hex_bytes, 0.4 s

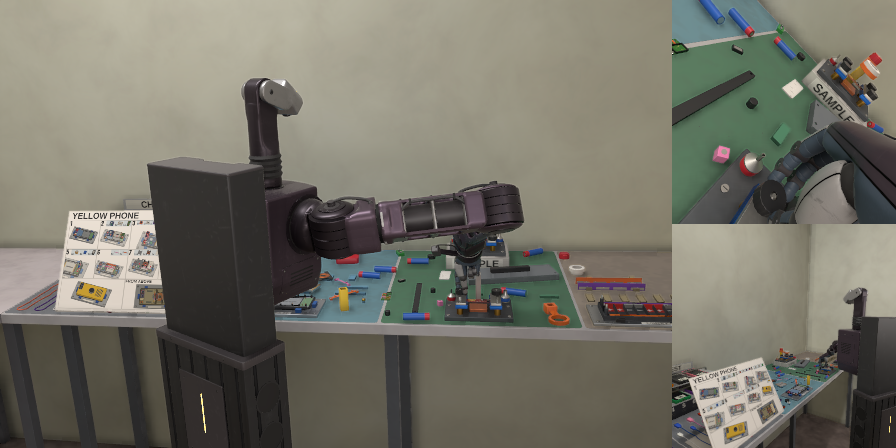R 281 614 1594, 0 100 1, 12 -1 99, 12, tips 6 27 103, 20 54 106, 5 50 104, -8 36 47, -18 35 43. Base. Camera 669, -1 26 97, 100 5 0

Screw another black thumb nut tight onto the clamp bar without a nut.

80D7FE80E81D7F8957FFF7E87C481080581880C8008008008017F081B7FB80081C800800800
